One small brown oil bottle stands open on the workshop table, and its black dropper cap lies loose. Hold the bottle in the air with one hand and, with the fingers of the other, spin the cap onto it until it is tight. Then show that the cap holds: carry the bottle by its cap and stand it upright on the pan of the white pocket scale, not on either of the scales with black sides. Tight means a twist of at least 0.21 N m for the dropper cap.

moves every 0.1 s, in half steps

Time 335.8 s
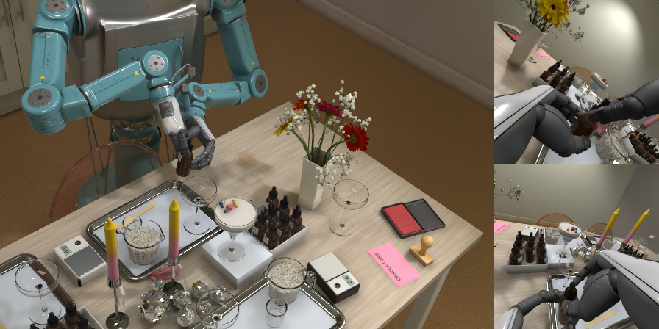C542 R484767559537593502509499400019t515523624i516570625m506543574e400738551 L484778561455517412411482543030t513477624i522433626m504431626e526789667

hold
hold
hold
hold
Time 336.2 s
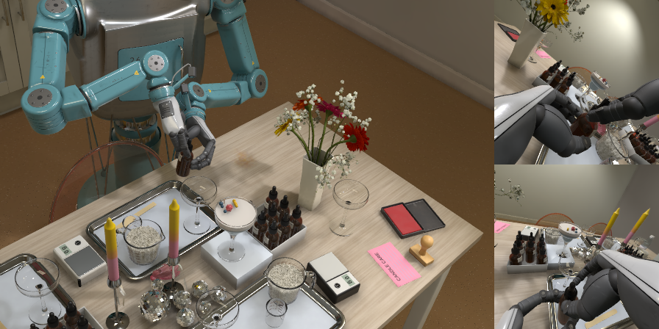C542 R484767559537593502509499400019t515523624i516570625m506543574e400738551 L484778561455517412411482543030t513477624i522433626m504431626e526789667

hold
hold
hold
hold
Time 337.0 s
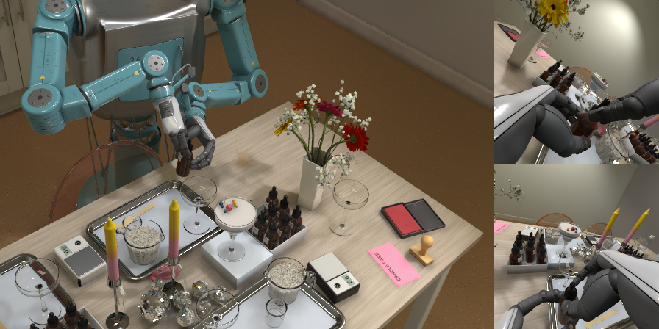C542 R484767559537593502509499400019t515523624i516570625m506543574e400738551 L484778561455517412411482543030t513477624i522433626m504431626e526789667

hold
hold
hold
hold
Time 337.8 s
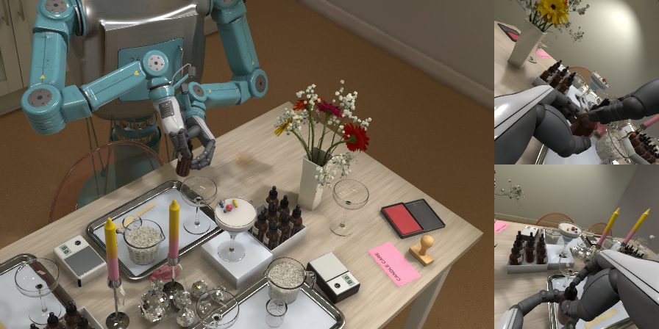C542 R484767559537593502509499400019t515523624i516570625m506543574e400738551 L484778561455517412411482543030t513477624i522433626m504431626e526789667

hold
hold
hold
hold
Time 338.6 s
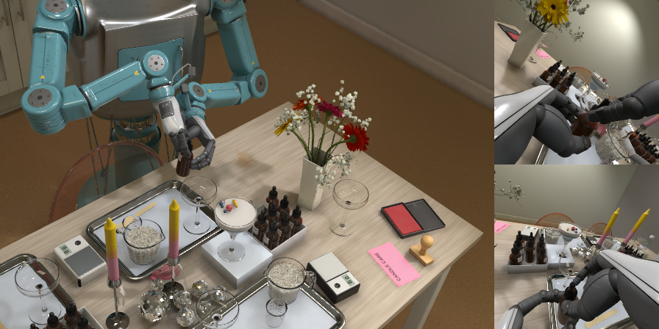C542 R484767559537593502509499400019t515523624i516570625m506543574e400738551 L484778561455517412411482543030t513477624i522433626m504431626e526789667

hold
R498502504499500498500t500501500
R497502507498500497500t500505500i499497500
hold
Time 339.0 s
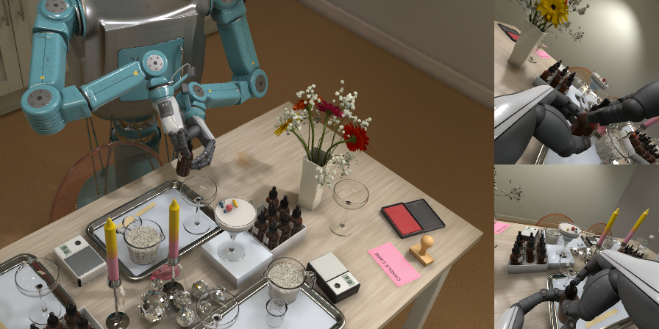C542 R484767560538592501509498400018t515523624i516570625m506543574e400739551 L484778561455517412411482543030t513477624i522433626m504431626e526789667

Ri500496500
Rt500504500i500496500
Ri500496500
Rt500504500i500496500
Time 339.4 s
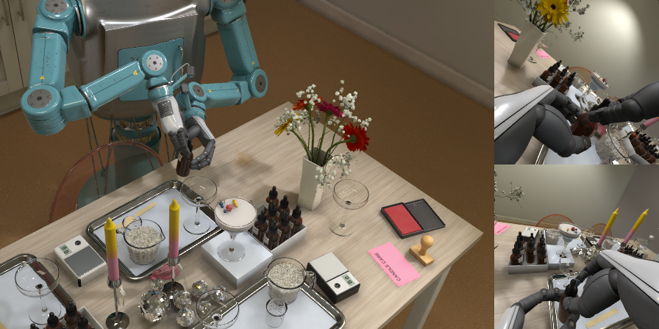C542 R484767560539592501509498400010t515529624i515565625m506543574e400739551 L484778561455517412411482543030t513477624i522433626m504431626e526789667

Rt500499500i500496500
Rt501503499
Rt501510497i501491497m500500498
Rt502518494i503485494m500500497
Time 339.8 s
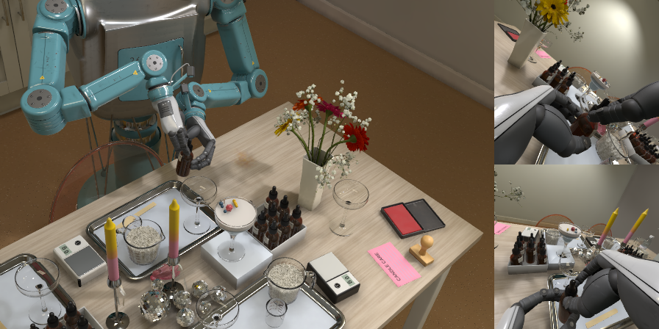C542 R484767560539592501509498400009t515530624i515563625m506543574e400739551 L484778561455517412411482543030t513477624i522433626m504431626e526789667

Rt502519494i503483494m500500497 Lm500514495
Rt502519494m500500497 Lt504479495i498512496m500507497
Rm500500497 Lt502499500i499495500m500494499
Ri503483494m500500497 Lt502513500i499484499m500485499
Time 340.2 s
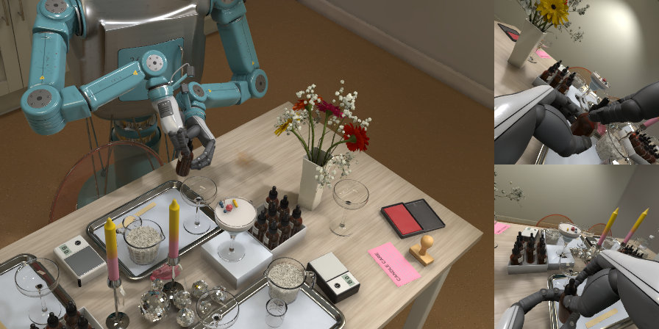C542 R484767560539592501508498400007t515532624i516563625m506543570e400739551 L484778561455517412411482543032t514477624i521431626m504430626e526789667

Rm500500497 Lt501516500i500483499m500485499
Lt501514500i500487500m500489500
Rm500500497 Lt500506500i500495500
Lt500501500m500499500
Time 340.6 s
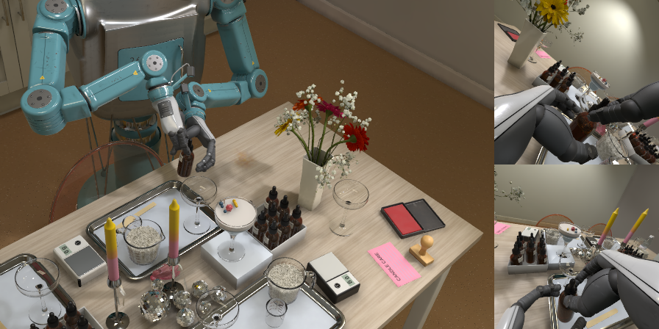C542 R484767560539592501509498400007t515532624i516563625m507544567e400739551 L484778561455517412411482543063t515492624i521414625m504415625e526789667

Rm500500497 Li500501500
hold
hold
Rm500501499 L503500505
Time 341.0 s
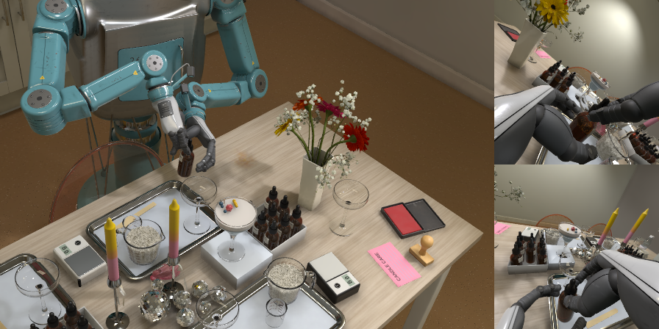C542 R484767560539592501509498400007t515532624i516563625m507544564e400739551 L484778561455517412411482543062t515492624i521415625m504415625e526789667

R499498498 L506498510
R494494490 L512496523
R484490474499502498500 L516494535
R462488453500512496500 L520492540e527494533
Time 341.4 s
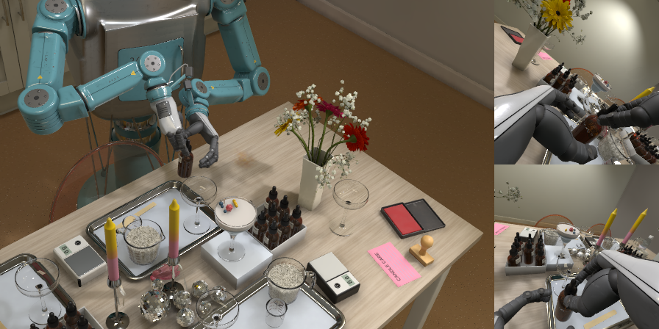C542 R482766558539592501508497400007t515532624i516563625m507544563e397738551 L487777566455517413411482543062t515492624i521415625m504415625e528789671

R443486437500522496500 L520492540e529490532
R431484430500526496500 L518494538
R429484431500528496500 L518494538
R429486431499528494500e433486506 L516494530
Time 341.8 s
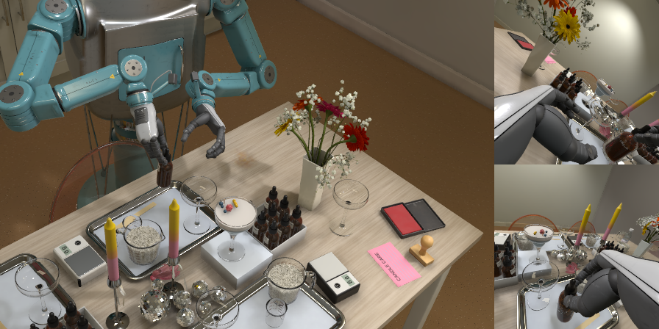C542 R471763545542591495493497400007t515532624i516563625m507544563e383737551 L490776573455517413411482543062t515492624i521415625m504415625e534787679

R431488430499528494500e435484509 L511496519
R430486428499530494500t504517495e441486510 L505498509
R431486430499530494500e445490513
R431488430500528496500e450490514 L500500500
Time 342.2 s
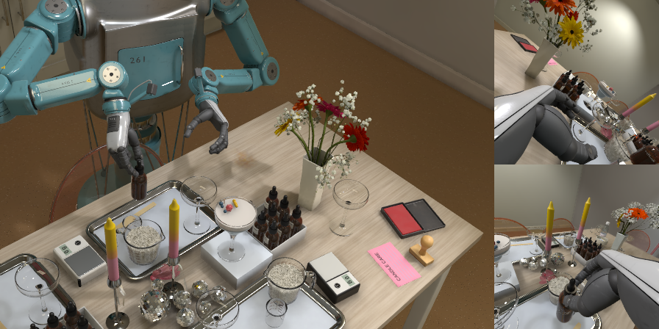C542 R455760528544588484470498405007t516532624i516563625m507544563e370734553 L492775577455517413411482543062t515492624i521415625m504415625e535786681

R433492429500528496500e453490515
R435502427499526494500
R440514424497524495500
R444530424498522497500
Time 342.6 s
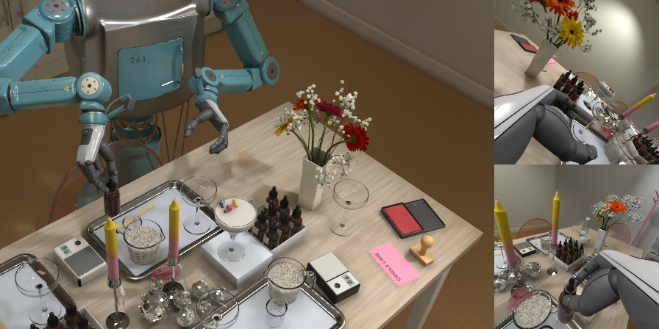C542 R441761512543587475452499412007t517532624i516563625m507544563e361733557 L492775577455517413411482543062t515492624i521415625m504415625e535786681

R450542425498520497500
R453550428498518497500
R458552432498516497500
R470544448499512498500t501517494e497504502
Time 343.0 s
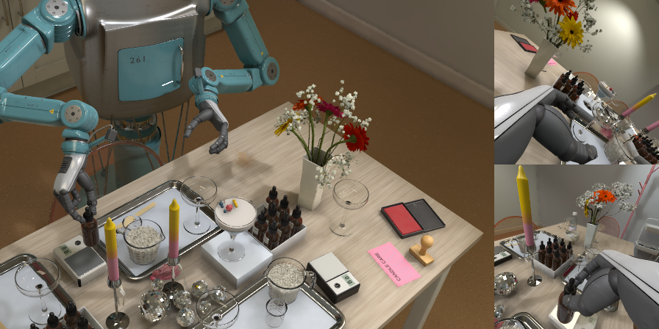C542 R431771497542585469441499419007t517532624i516563625m507544563e358736559 L492775576455517412411482543062t515492624i521415625m504415625e535786681

R482530467499506498500e498502501
R491512482
hold
R500498500500502500500
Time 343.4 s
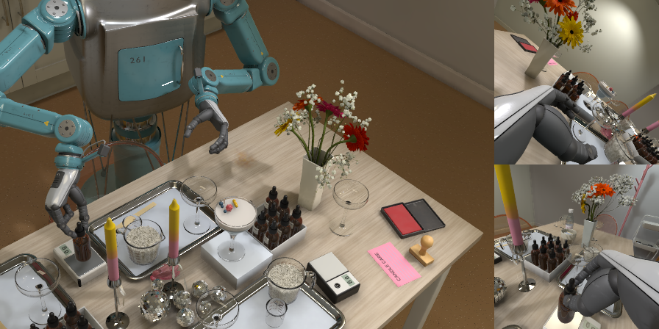C542 R428775492542585468439500421007t516532624i516563625m507544563e358737559 L492775576455517412411482543062t515492624i521415625m504415625e535786681

hold
hold
hold
hold
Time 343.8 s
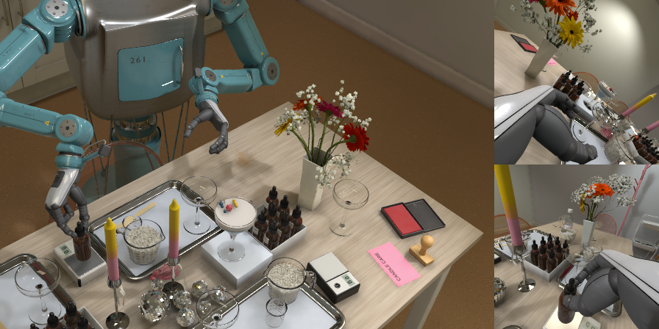C542 R428775492541585467438500422007t516532624i516563625m507544563e358737559 L492775576455517412411482543062t515492624i521415625m504415625e535786681

hold
hold
hold
hold
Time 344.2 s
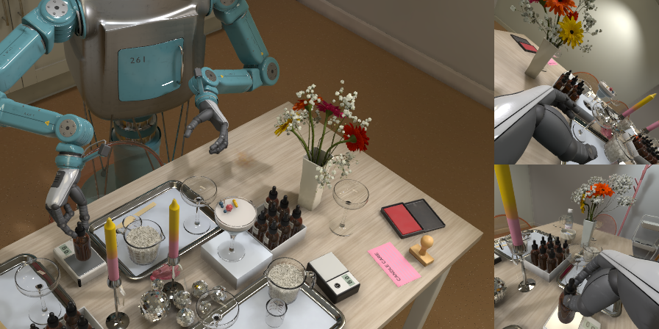C542 R428775492541585467438500421007t516532624i516563625m507544563e358737559 L492775576455517412411482543062t515492624i521415625m504415625e535786681

hold
hold
hold
hold
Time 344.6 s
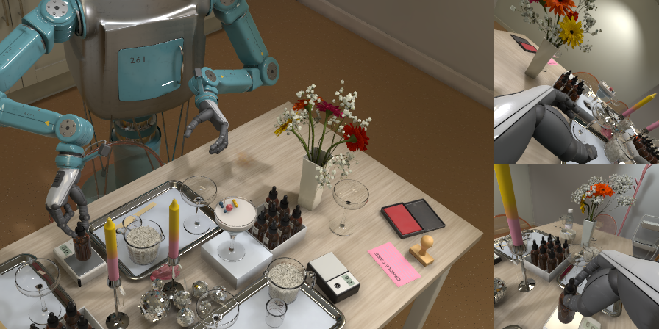C542 R428775492541585467438500421007t516532624i516563625m507544563e358737559 L492775576455517412411482543062t515492624i521415625m504415625e535786681

hold
hold
hold
hold
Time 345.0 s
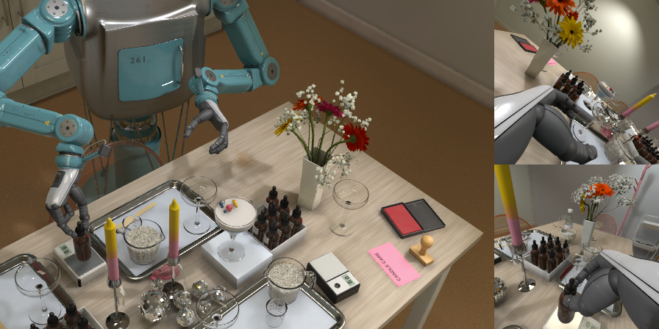C542 R428775492541585467438500421007t516532624i516563625m507544563e358737559 L492775576455517412411482543062t515492624i521415625m504415625e535786681

hold
hold
hold
hold
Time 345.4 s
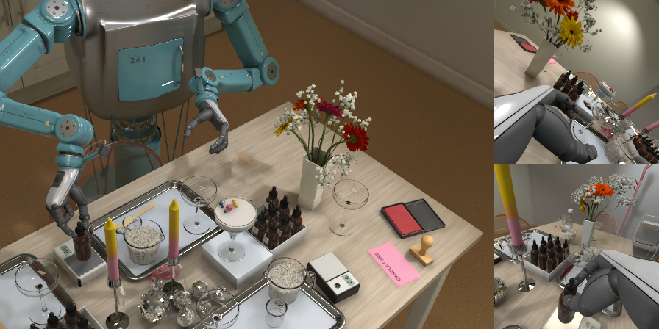C542 R428775492541585467438500421007t516532624i516563625m507544563e358737559 L492775576455517412411482543062t515492624i521415625m504415625e535786681

hold
hold
hold
hold
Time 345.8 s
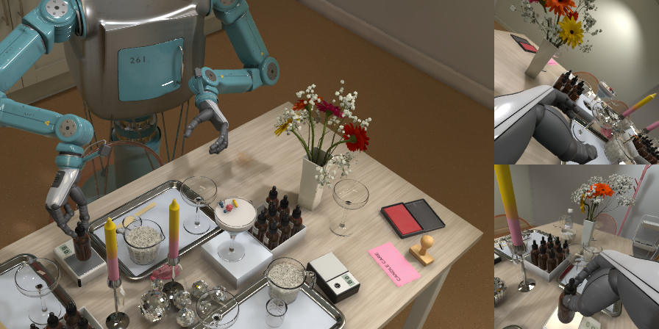C542 R428775492541585467438500421007t516532624i516563625m507544563e358737559 L492775576455517412411482543062t515492624i521415625m504415625e535786681

hold
hold
hold
hold
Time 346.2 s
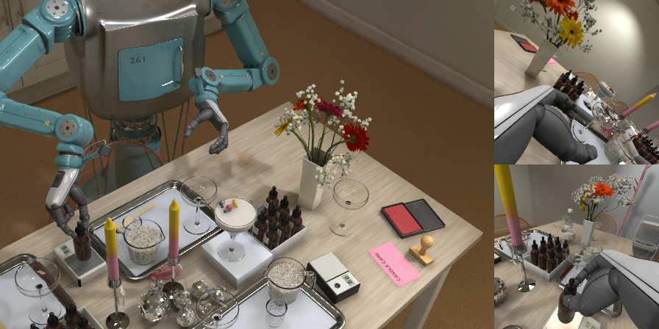C542 R428775492541585467438500421007t516532624i516563625m507544563e358737559 L492775576455517412411482543062t515492624i521415625m504415625e535786681

hold
hold
hold
hold
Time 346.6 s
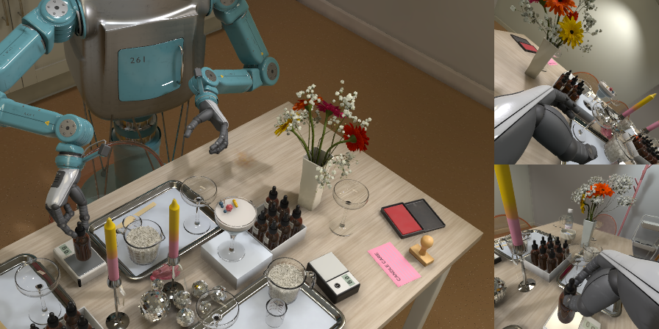C542 R428775492541585467438500421007t516532624i516563625m507544563e358737559 L492775576455517412411482543062t515492624i521415625m504415625e535786681

hold
hold
hold
hold
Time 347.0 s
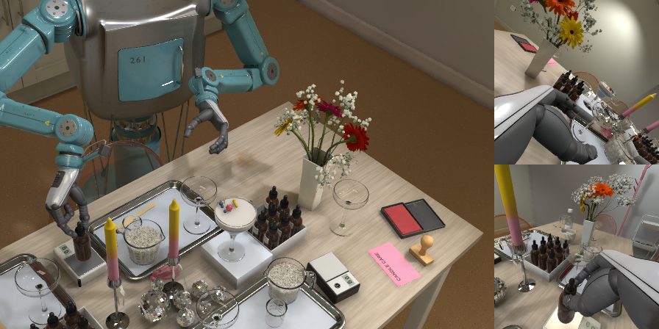C542 R428775492541585467438500421007t516532624i516563625m507544563e358737559 L492775576455517412411482543062t515492624i521415625m504415625e535786681

hold
hold
hold
hold
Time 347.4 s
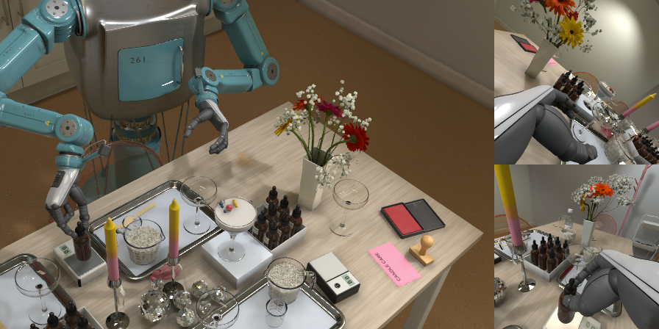C542 R428775492541585467438500421007t516532624i516563625m507544563e358737559 L492775576455517412411482543062t515492624i521415625m504415625e535786681

hold
hold
hold
hold
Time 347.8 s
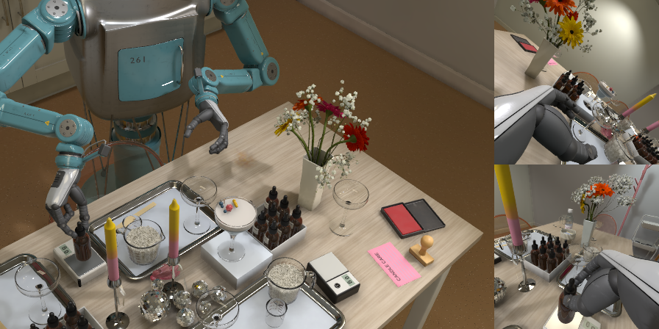C542 R428775492541585467438500421007t516532624i516563625m507544563e358737559 L492775576455517412411482543062t515492624i521415625m504415625e535786681

R499506503
R499514503
R499520503498500501500
R499522503
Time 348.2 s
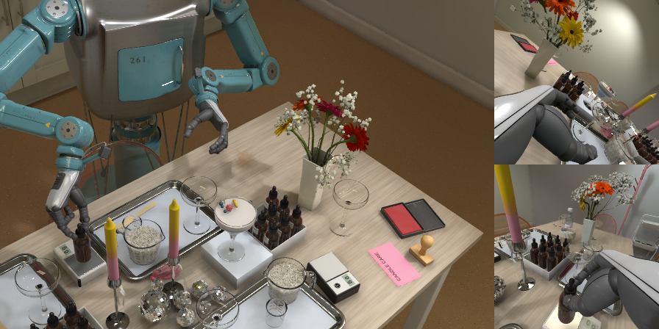C542 R428776492541585467438500422007t516532624i516563625m507544563e358738559 L492775576455517412411482543062t515492624i521415625m504415625e535786681

R499518503
R500512500499500498500
R500508500
R500506500
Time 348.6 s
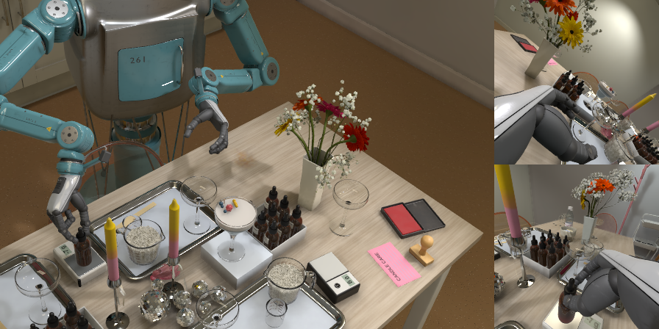C542 R428780492541584466438499422007t516532624i516563625m507544563e358739560 L492775576455517412411482543062t515492624i521415625m504415625e535786681

hold
hold
hold
hold
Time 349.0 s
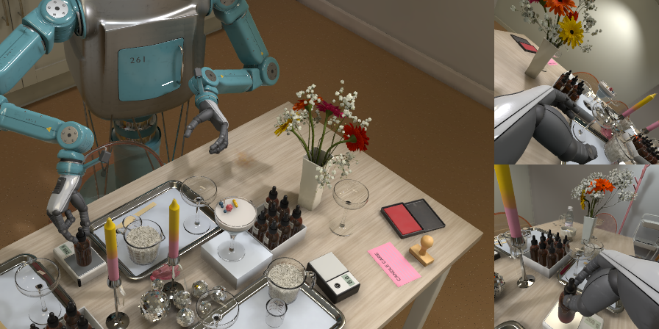C542 R428780492542584466438499422007t516532624i516563625m507544563e358739560 L492775577455517412411482543062t515492624i521415625m504415625e535786681

hold
hold
hold
hold
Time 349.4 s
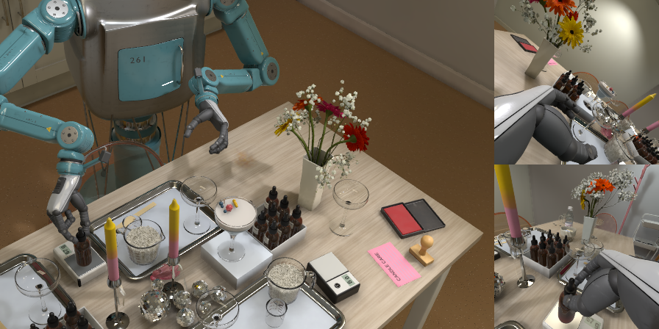C542 R428780492542584466438499422007t516532624i516563625m507544563e358739560 L492775577455517412411482543062t515492624i521415625m504415625e535786681

hold
hold
hold
hold
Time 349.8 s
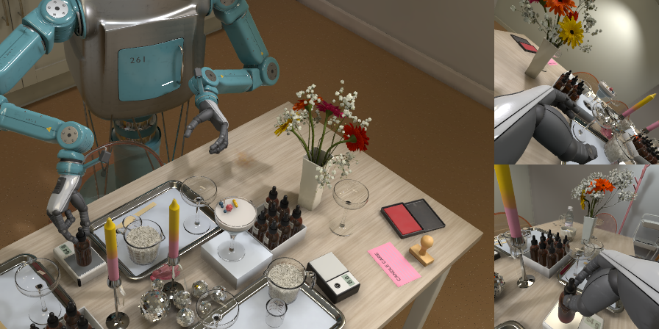C542 R428780492542584466438499422007t516532624i516563625m507544563e358739560 L492775577455517412411482543062t515492624i521415625m504415625e535786681

hold
hold
hold
hold
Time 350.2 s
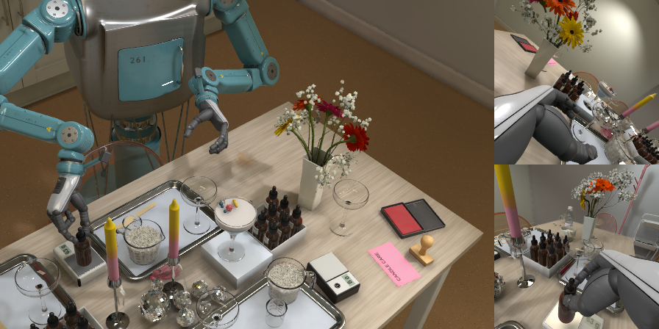C542 R428780492542584466438499422007t516532624i516563625m507544563e358739560 L492775577455517412411482543062t515492624i521415625m504415625e535786681

hold
hold
hold
hold
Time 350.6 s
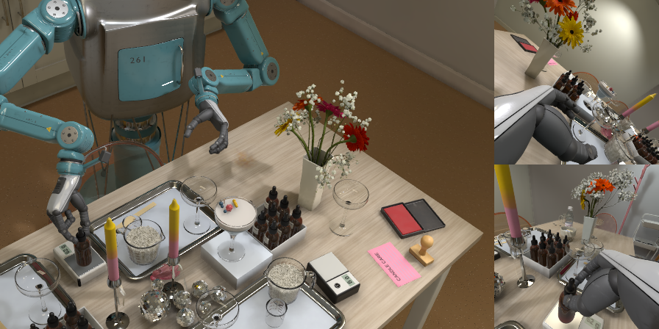C542 R428780492542584466438499422007t516532624i516563625m507544563e358739560 L492775577455517412411482543062t515492624i521415625m504415625e535786681

hold
hold
hold
hold
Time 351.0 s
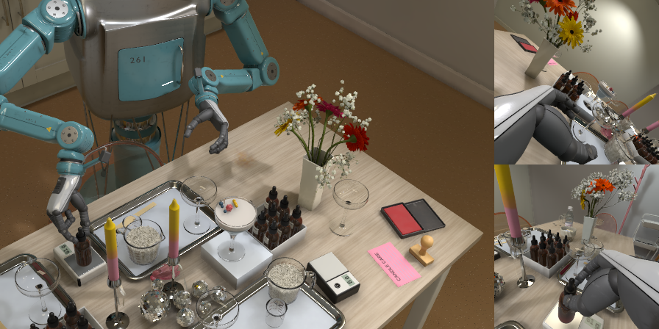C542 R428780492542584466438499422007t516532624i516563625m507544563e358739560 L492775577455517412411482543062t515492624i521415625m504415625e535786681

hold
hold
hold
hold
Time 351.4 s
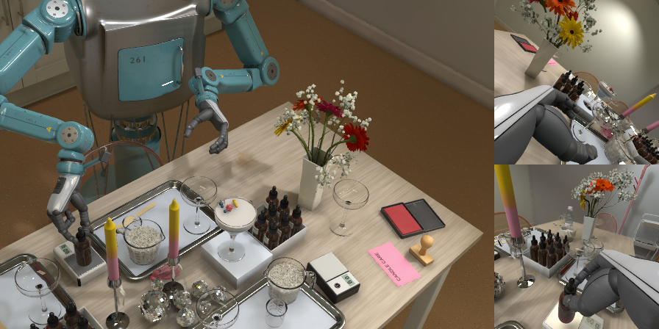C542 R428780492542584466438499422007t516532624i516563625m507544563e358739560 L492775577455517412411482543062t515492624i521415625m504415625e535786681

hold
hold
hold
hold
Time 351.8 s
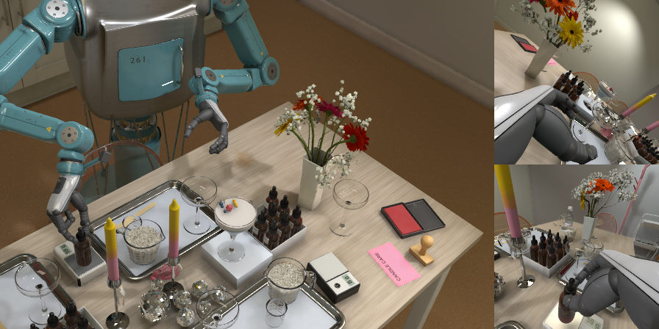C542 R428780492542584466438499422007t516532624i516563625m507544563e358739560 L492775577455517412411482543062t515492624i521415625m504415625e535786681

hold
hold
hold
hold
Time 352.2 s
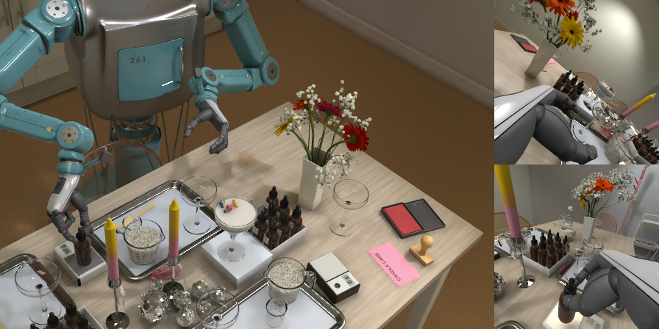C542 R428780492542584466438499422007t516532624i516563625m507544563e358739560 L492775577455517412411482543062t515492624i521415625m504415625e535786681

hold
hold
hold
hold
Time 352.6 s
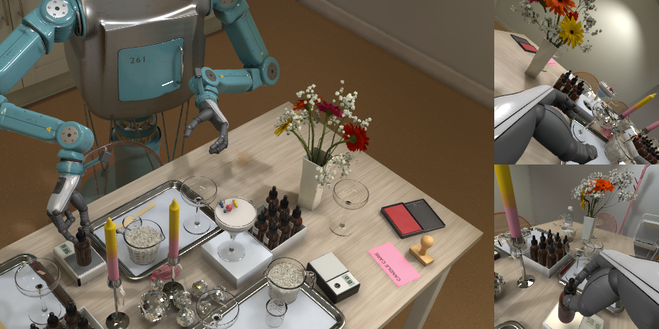C542 R428780492542584466438499422007t516532624i516563625m507544563e358739560 L492775577455517412411482543062t515492624i521415625m504415625e535786681

hold
R500504500t501508498i501490497
Rt500501500i500499500
Rt500499500i500501500
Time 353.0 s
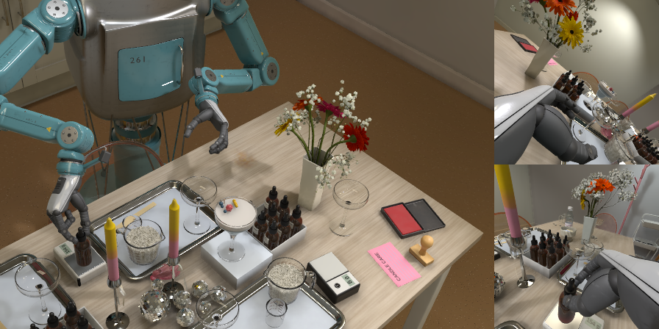C542 R428780492542584466438499422008t516531624i516563625m507544563e358739560 L492775577455517412411482543062t515492624i521415625m504415625e535786681

Rt500499500i500502500
Rt500498500i500502500
Rt500498500i500502500
Rt499490500i500508500m500499504
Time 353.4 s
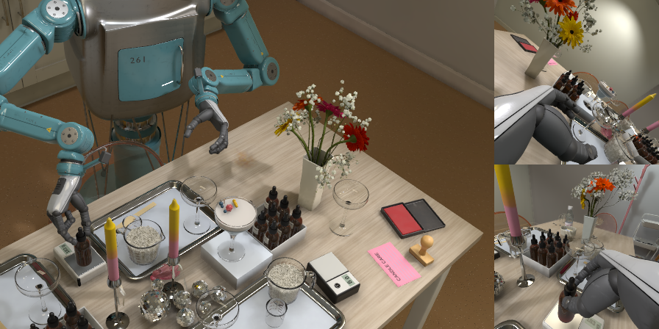C542 R428781492541585466438499422012t516529624i516566625m507544563e358739560 L492775576455517412411482543062t515492624i521415625m504415625e535786681

Rt499486500i499513500m500500506
Rm500500506
Rm500500506
Rm500499505
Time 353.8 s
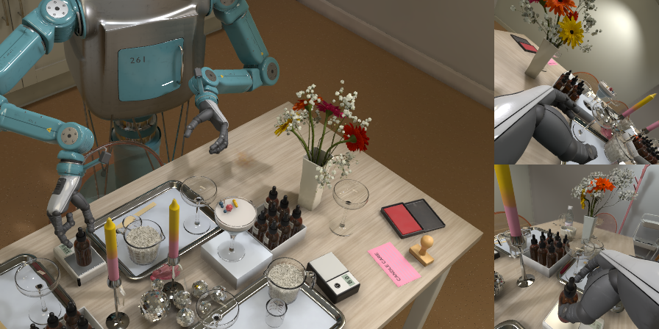C542 R428781492541585466438499422031t515516624i515578625m507544570e358739560 L492775576455517412411482543062t515492624i521415625m504415625e535786681

hold
hold
Rm500500501
hold
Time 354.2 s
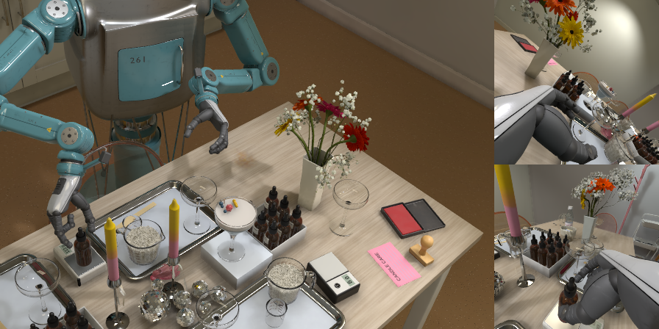C542 R428781492541585466438499422031t515515624i515579625m507543574e358739560 L492775576455517412411482543062t515492624i521415625m504415625e535786681

hold
hold
hold
R498494501
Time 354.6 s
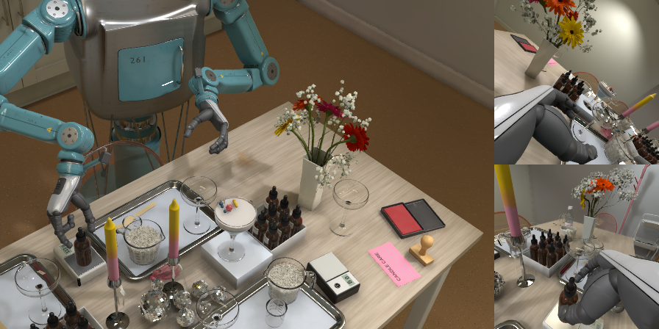C542 R428781492541585466438499422031t515515624i515579625m507543574e358739560 L492775576455517412411482543062t515492624i521415625m504415625e535786681

R496484505
R493466507
R489448509
R486436511
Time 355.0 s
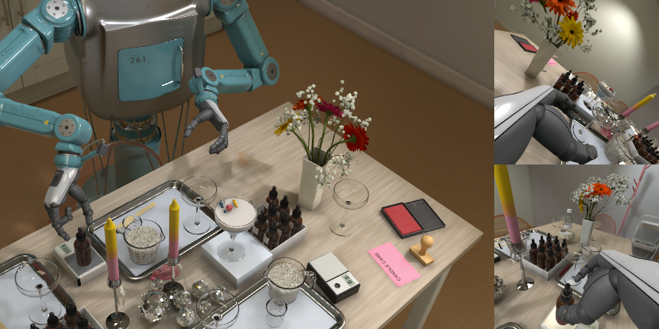C542 R427774494541585466438499422031t515515624i515579625m507543574e356737560 L492775576455517412411482543062t515492624i521415625m504415625e535786681

R484432512
R486440511
R489452509e491476501
R493470504
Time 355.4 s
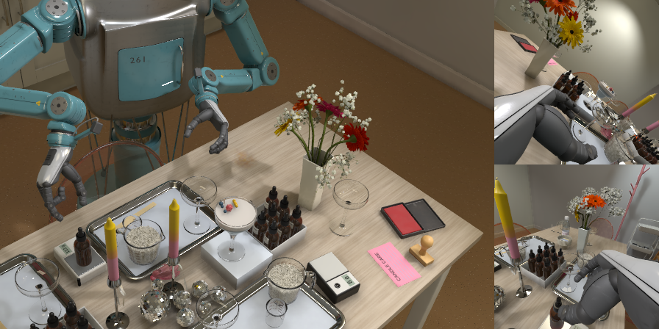C542 R424761496541585466438499421031t515515624i515579625m507543574e353732561 L492775576455517412411482543062t515492624i521415625m504415625e535786681

hold
hold
hold
hold
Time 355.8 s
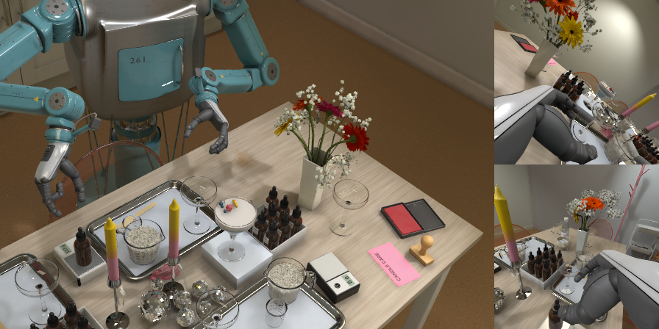C542 R423760496541585466438499422031t515515624i515579625m507543574e353731561 L492775576455517412411482543062t515492624i521415625m504415625e535786681

hold
hold
hold
hold
